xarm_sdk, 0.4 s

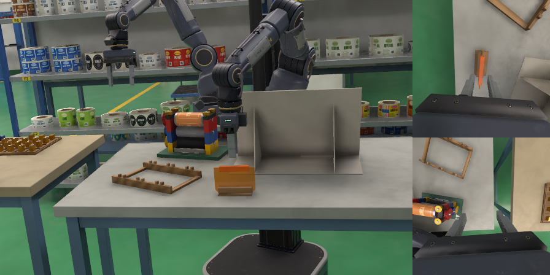R 408 -351 286, 16 7 -98, 38 -93 0, 70. L 610 214 129, -1 0 -100, -93 -36 0, 28. Base. Camera 1878 924 565, -82 -51 -26, -51 85 -8
right.set_servo_cartesian([407.7, -351.2, 285.8, -180.0, -10.2, 22.2])
right.set_gripper_position(538)
left.set_servo_cartesian([609.7, 214.2, 128.5, 179.8, 0.2, -68.9])
left.set_gripper_position(220)
base.move(0.0, 0.0, 0.0)

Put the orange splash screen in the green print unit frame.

right.set_servo_cartesian([423.2, -375.0, 317.6, -180.1, -0.9, 2.3])
left.set_servo_cartesian([610.5, 213.9, 128.5, 180.0, 0.1, -69.0])
base.move(0.1, 0.0, 0.0)
